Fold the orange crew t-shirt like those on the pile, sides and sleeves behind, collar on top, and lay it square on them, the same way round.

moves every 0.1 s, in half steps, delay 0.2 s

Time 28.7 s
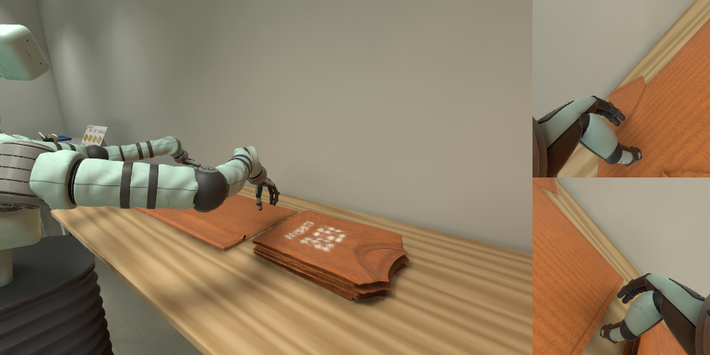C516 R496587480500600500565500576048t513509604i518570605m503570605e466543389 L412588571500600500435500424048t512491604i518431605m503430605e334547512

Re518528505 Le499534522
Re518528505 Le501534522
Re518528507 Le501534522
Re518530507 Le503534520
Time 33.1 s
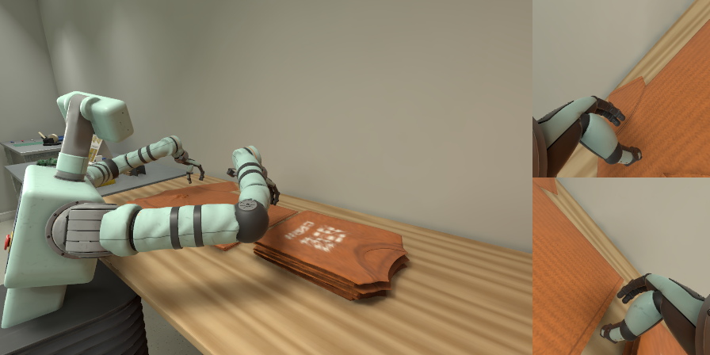C516 R496587480500600500565500576048t513509604i518570605m503570605e486561390 L412588571500600500435500424048t512491604i518431605m503430605e325566546

R534504540 L547502545
R536504538 L547502545
R532502536 L543502543502500500500
R530504534 L542502541
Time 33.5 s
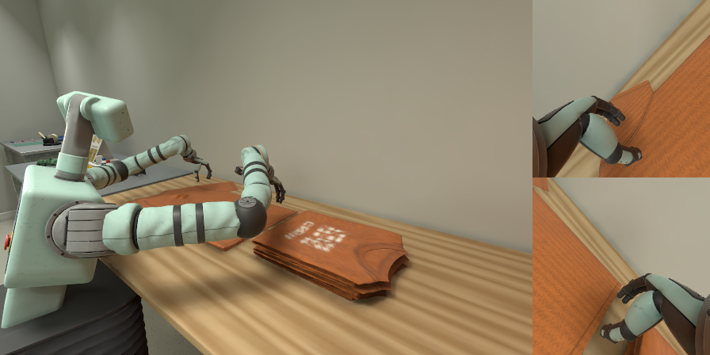C516 R502588488500600499565501576048t513509604i518570605m503570605e485562397 L420589580500600499434499424048t512491604i518431605m503430605e334569547

R528508532 L540506539
R526510532 L538508536
R526512530 L536510534
R524514528 L534512532
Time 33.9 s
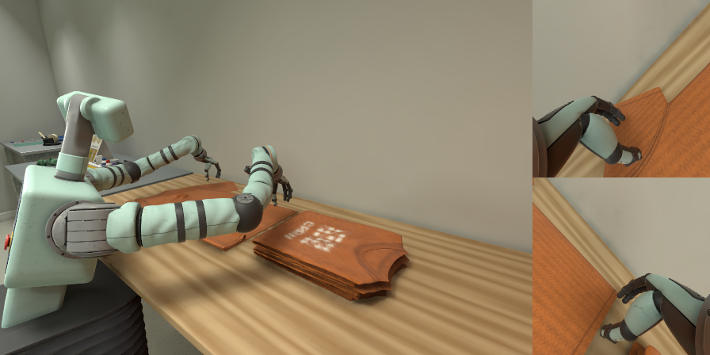C516 R509590496500600499565501576048t513509604i518570605m503570605e483563406 L430591589500600499434499425048t512491604i518431605m503430605e347570546

R523514523 L530512528
R521516521 L528514526
R517518519 L525516524
R515522517 L521518519
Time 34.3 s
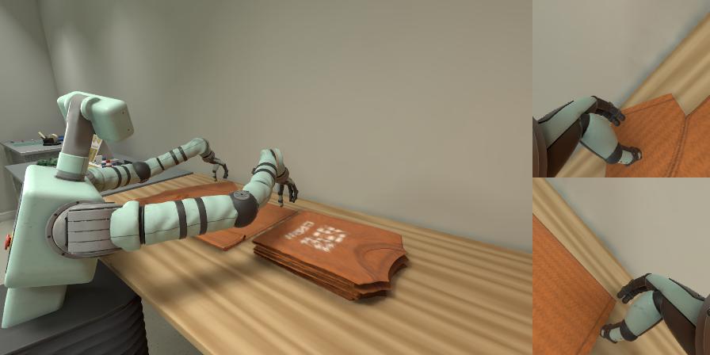C516 R515594503500600499565501576048t513509604i518570605m503570605e479563414 L437594597500600499434499425048t512491604i518431605m503430605e358570544

R511524513 L517518515
R507522508 L511518509
R502512502 L506510502
hold
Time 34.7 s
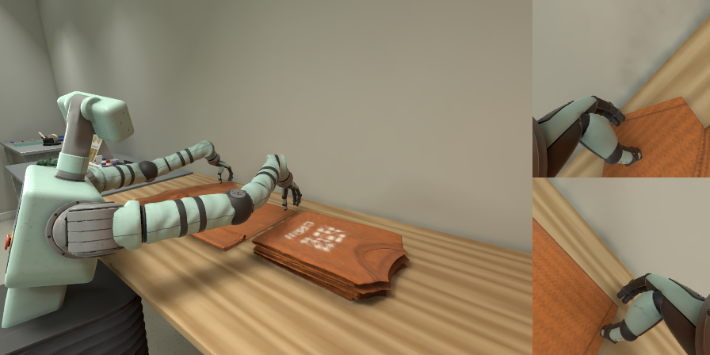C516 R518599507500600500565500576048t513509604i518570605m503570605e476564420 L442599602500600499434499425048t512491604i518431605m503430605e367568541

hold
hold
hold
hold
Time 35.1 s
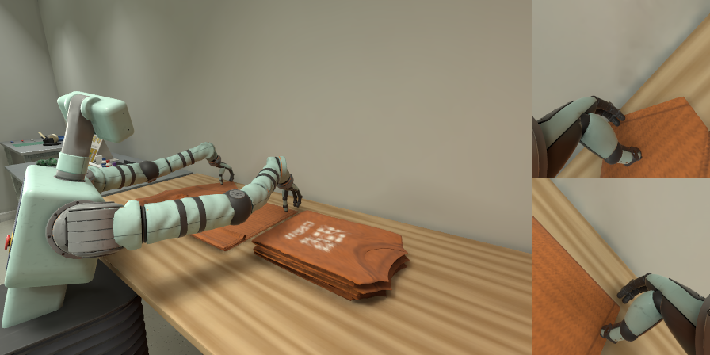C516 R519601507500600500565500576048t513509604i518570605m503570605e475565421 L443600602500600500434500424048t512491604i518431605m503430605e369568540

hold
R496496494 L498496494
hold
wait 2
R498504498 L504504498
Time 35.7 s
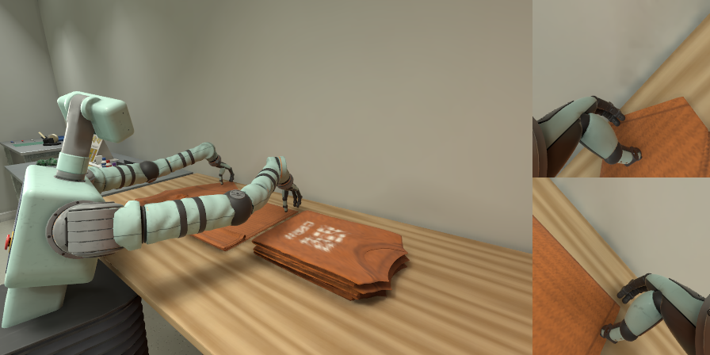C516 R519601507500600500565500576048t513509604i518570605m503570605e475565421 L443601602500600500434500424048t512491604i518431605m503430605e369569540

R498514500 L510512501
R500516500 L510514499
R500510498 L504510496
R498504496 L500504494
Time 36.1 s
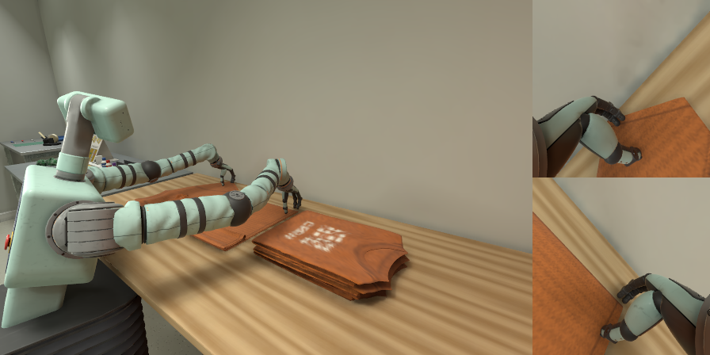C516 R519603508500600500565500576048t513509604i518570605m503570605e475566421 L444603603500600500434500424048t512491604i518431605m503430605e371568539

R496500496 L496500494
L496502496
Rt500502500i500498500m500498500 Lt500498500i500502500m500502500
R496500496t500509500i500494500m500497500 L496500494t501491500i500505500
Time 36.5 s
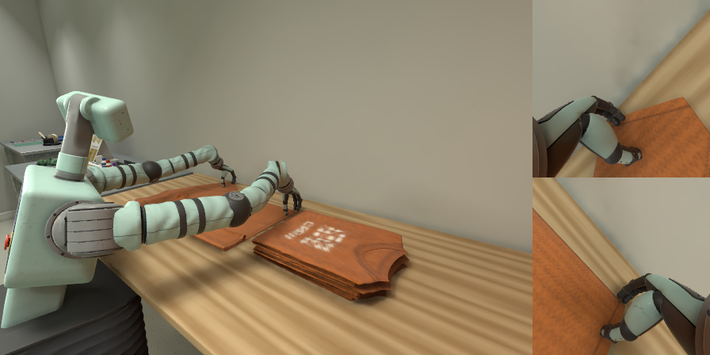C516 R519604508500600500565500576048t513509604i518570605m503570605e474567422 L445604603500600500434500424049t512491604i517430605m503430605e373568538

R494500494t501520497i500487499m500493499 L495500492t501481498i500511499m500506499
R494500494t503534490i499479495m500488497 L493500492t503468492i500520496m500511498
R496500494t504536486i499477493m500485496 Lt504461484i499527492m501516496
R496498494t502521493i500485496m500489498 L494500494t503473488i499519494m501513497
